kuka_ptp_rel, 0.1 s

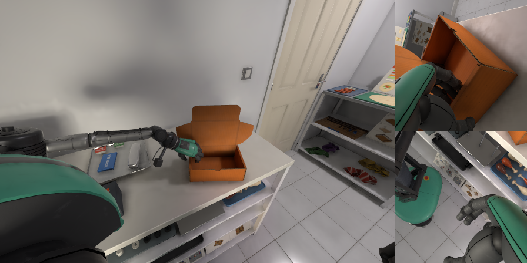R joints 88 74 -92 108 108 -84 -36, 348 -292 1044, -36 -30 -88, 20 90 -39, 60, tips 15 9 124, 24 85 125, 6 85 125, -9 41 66, -22 39 59. L joints 36 80 -54 106 92 -33 -58, 473 327 958, 36 16 -92, -42 91 -1, 36, tips 15 -21 124, 21 -72 125, 4 -72 125, -12 -73 122, -27 -75 110. Torso joints 365. Base. Head 32 33. Camera 88 47 1441, 70 44 -57, 52 -85 -1

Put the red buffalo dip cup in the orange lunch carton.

R: PTP_REL {A1 0.00, A2 0.05, A3 0.00, A4 0.04, A5 0.00, A6 0.01, A7 -0.02}
R: GRIP(60.3)
L: PTP_REL {A1 0.49, A2 1.20, A3 0.59, A4 1.32, A5 0.40, A6 -0.78, A7 0.77}
L: GRIP(36.4)
